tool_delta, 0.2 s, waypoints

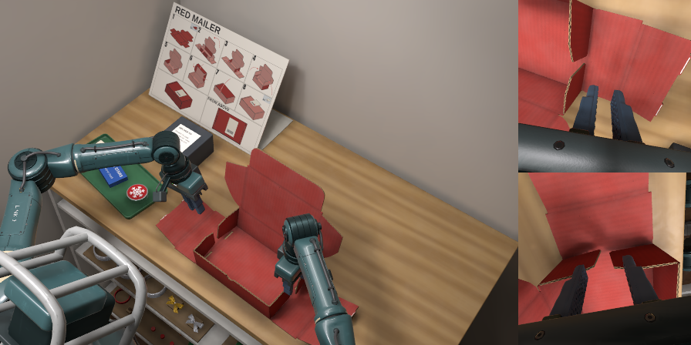R 101 1277 747, 0 100 0, -61 0 -80, 44. L -139 1254 945, 27 96 -7, -74 25 63, 17. Base. Camera 2141, 1 76 64, 100 -1 0

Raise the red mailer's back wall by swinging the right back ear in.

R500499509499500500501 L497552498509497501483 B500500500
